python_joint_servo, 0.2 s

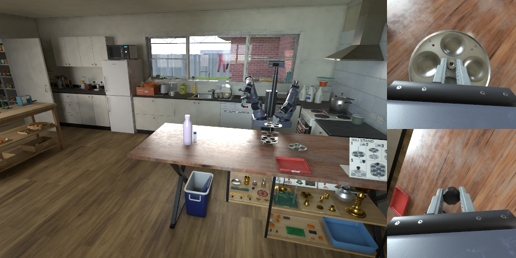R joints 34 1 27 93 -36 50 -112, 498 -405 359, 55 -26 -80, -80 -46 -40, 30. L joints -31 50 -15 73 34 36 117, 622 -94 213, 35 -58 -73, -85 -52 0, 17. Torso joints 593. Base. Camera 2769 -566 894, -93 -15 -34, -16 99 0
right.servo_j([0.593, 0.014, 0.479, 1.628, -0.636, 0.868, -1.953])
right.gripper.move(0.030)
left.servo_j([-0.540, 0.865, -0.268, 1.272, 0.590, 0.629, 2.048])
left.gripper.move(0.017)
torso.move(0.593)
base.move(0.000, 0.000, 0.000)

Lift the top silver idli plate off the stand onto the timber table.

right.gripper.move(0.000)
left.servo_j([-0.511, 0.719, -0.250, 1.511, 0.614, 0.525, 1.976])
left.gripper.move(0.000)
